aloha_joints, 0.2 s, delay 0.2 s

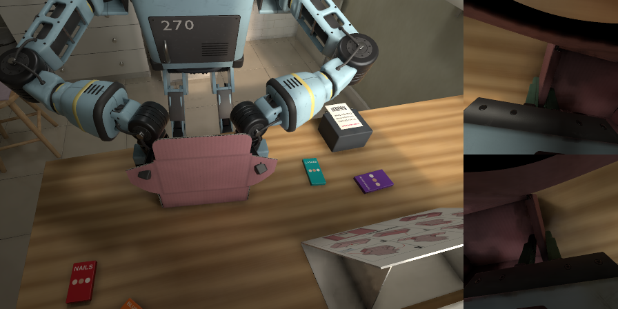R joints 94 29 -87 98 70 -84 68, 480 -112 40, 0 1 -100, 2 -100 -1, 20. L joints 99 28 -96 97 73 -78 72, 480 108 27, 1 0 -100, 2 -100 0, 9. Torso joints 416. Base. Camera 945 0 683, -63 10 -77, 11 99 3
[1.723, 0.489, -1.671, 1.685, 1.271, -1.364, 1.259, 0.08, 1.635, 0.513, -1.518, 1.709, 1.221, -1.469, 1.186, 0.18, 0.416, 0.000, 0.000, 0.000]

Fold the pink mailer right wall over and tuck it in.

[1.723, 0.484, -1.676, 1.678, 1.271, -1.370, 1.258, 0.00, 1.639, 0.505, -1.524, 1.706, 1.215, -1.484, 1.194, 0.08, 0.416, 0.000, 0.000, 0.000]
